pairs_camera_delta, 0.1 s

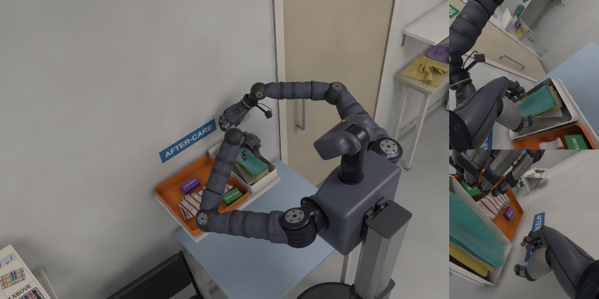R 30 -98 1842, -21 44 87, -79 46 -42, 42, tips 15 18 124, 21 76 125, 4 76 126, -13 76 121, -28 78 110. L 104 21 1713, -7 59 81, -68 57 -47, 43, tips 15 -18 124, 21 -76 125, 4 -76 125, -13 -77 122, -28 -79 109. Base. Camera 1763, -13 -69 -71

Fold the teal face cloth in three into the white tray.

R: position x=+26 y=-8 z=-1 rotation rx=-2.7 ry=+2.0 rz=+3.2 grip=+6 thumb thumb_x=+0 thumb_y=-3 thumb_z=+0 index index_x=+0 index_y=+3 index_z=+0 middle middle_x=+0 middle_y=+3 middle_z=+0 ring ring_x=+0 ring_y=+3 ring_z=+0 little little_x=+0 little_y=+3 little_z=+0 | L: position x=-6 y=+1 z=-11 rotation rx=-2.3 ry=-1.1 rz=-1.8 grip=+6 thumb thumb_x=+0 thumb_y=+3 thumb_z=+0 index index_x=+0 index_y=-3 index_z=+0 middle middle_x=+0 middle_y=-3 middle_z=+0 ring ring_x=+0 ring_y=-3 ring_z=+0 little little_x=+0 little_y=-2 little_z=+0 | base forward=+0 left=+0 turn_left=+0.0
